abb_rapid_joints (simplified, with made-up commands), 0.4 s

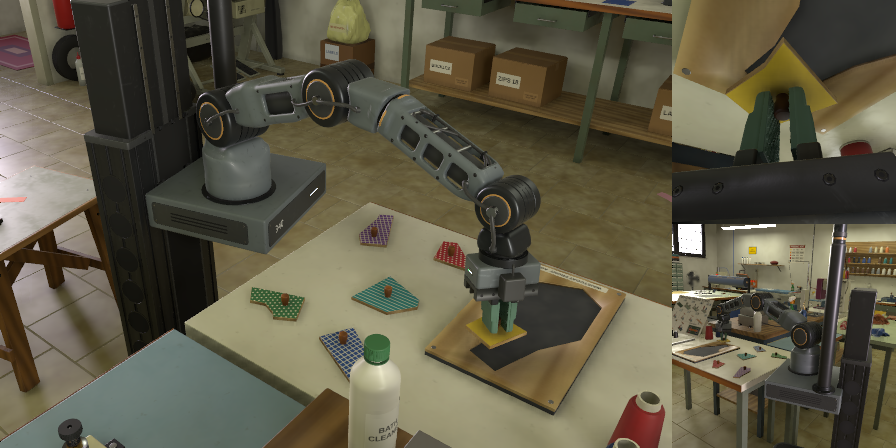R joints 21 62 48 -5 63 -141, 655 -244 71, 8 -11 -99, 85 53 1, 13. Torso joints 463. Base. Camera 723 -1049 677, -33 80 -50, 92 39 1
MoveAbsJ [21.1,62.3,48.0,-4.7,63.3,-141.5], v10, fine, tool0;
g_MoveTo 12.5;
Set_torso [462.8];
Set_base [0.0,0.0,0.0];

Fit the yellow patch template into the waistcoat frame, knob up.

MoveAbsJ [21.2,67.1,42.6,-4.4,63.4,-145.2], v80, fine, tool0;
g_MoveTo 0.0;
